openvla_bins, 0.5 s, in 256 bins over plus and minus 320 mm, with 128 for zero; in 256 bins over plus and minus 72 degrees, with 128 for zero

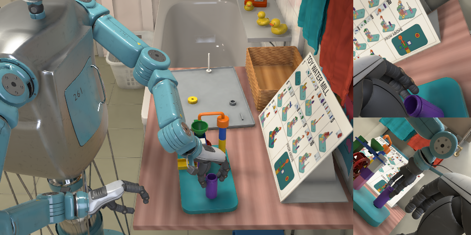R -107 230 1103, 67 47 58, 69 -69 -24, 36, tips 15 21 125, 21 72 125, 5 73 126. L 102 178 1178, 4 81 59, -87 32 -38, 40, tips 15 -19 125, 21 -75 126, 4 -74 126. Base. Camera 930, -4 -81 -59

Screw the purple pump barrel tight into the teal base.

128 128 128 128 128 128 96 128 128 128 128 128 128 128 128 128 128 128 128 128 128 128 86 128 125 128 128 130 128 128 130 128 128 128 128
